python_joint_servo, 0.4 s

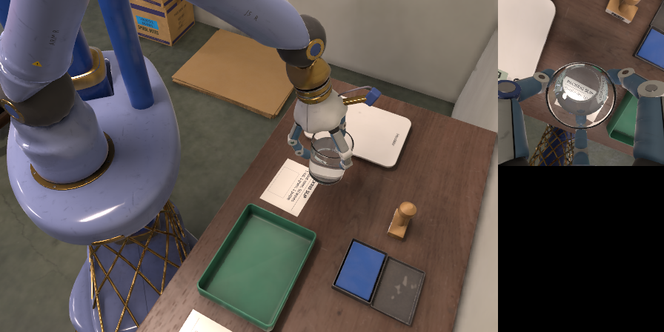R joints -43 28 38 111 -38 32 156, 203 482 128, 11 30 -95, 65 -75 -16, 72, tips 0 -44 146, 38 22 146, -39 22 146. Torso joints 535. Camera 642 191 723, -59 17 -79, 28 96 0
arm.servo_j([-0.757, 0.496, 0.669, 1.943, -0.668, 0.560, 2.725])
arm.gripper.move(0.072)
arm.move_thumb(0.000, -0.044, 0.146)
arm.move_index(0.038, 0.022, 0.146)
arm.move_middle(-0.039, 0.022, 0.146)
torso.move(0.535)

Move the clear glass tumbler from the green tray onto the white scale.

arm.servo_j([-0.914, 0.676, 0.728, 1.673, -0.723, 0.698, 2.636])
arm.gripper.move(0.058)
arm.move_thumb(0.000, -0.027, 0.142)
arm.move_index(0.016, 0.008, 0.139)
arm.move_middle(-0.014, 0.010, 0.139)
torso.move(0.534)
